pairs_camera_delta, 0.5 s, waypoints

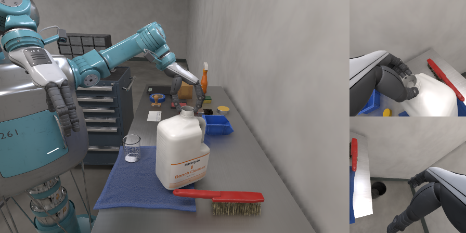R -237 0 411, -3 88 47, 71 35 -61, 96, tips 15 -12 123, 21 106 124, 4 106 125. L 34 -26 604, -1 97 22, -100 0 -7, 34, tips 16 -28 124, 21 -76 126, 4 -78 125. Camera 1456, 3 -88 -47

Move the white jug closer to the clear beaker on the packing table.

R: position x=+0 y=+0 z=+0 | L: position x=-62 y=+18 z=-7 rotation rx=+0.3 ry=+2.1 rz=+1.8 grip=-15 thumb thumb_x=+1 thumb_y=-18 thumb_z=-5 index index_x=+0 index_y=+14 index_z=-3 middle middle_x=+0 middle_y=+7 middle_z=-2
